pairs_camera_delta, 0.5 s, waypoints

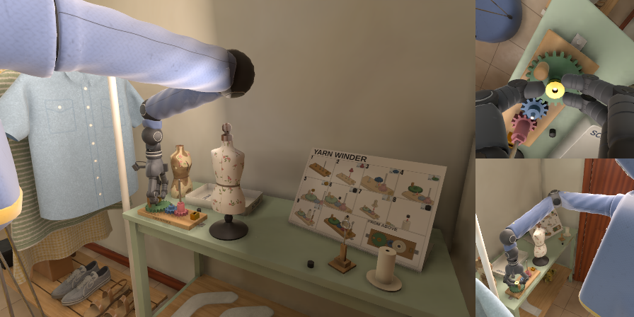R -323 169 1067, 1 97 24, 0 -24 97, 23, tips 0 -25 159, 15 18 159, -15 23 161. Base. Camera 469, -1 -97 -24

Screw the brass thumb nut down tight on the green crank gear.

position x=+2 y=+0 z=-1 rotation rx=-0.5 ry=-55.2 rz=-13.4 grip=+3 thumb thumb_x=+0 thumb_y=+0 thumb_z=+0 index index_x=+0 index_y=+5 index_z=+1 middle middle_x=+0 middle_y=+2 middle_z=-1 | base forward=+0 left=+0 turn_left=+0.0
